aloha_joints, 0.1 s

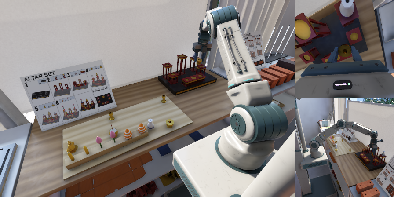R joints 16 49 -22 63 20 64 -19, 665 -306 166, 13 -4 -99, -33 -94 0, 41. Torso joints 435. Base. Camera -99 413 587, 74 -30 -60, -41 -91 -6
[0.285, 0.857, -0.379, 1.095, 0.347, 1.109, -0.324, 0.38, 0.435, 0.000, 0.000, 0.000]

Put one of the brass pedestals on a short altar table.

[0.369, 0.970, -0.365, 0.890, 0.358, 1.189, -0.339, 0.34, 0.435, 0.000, 0.000, 0.000]
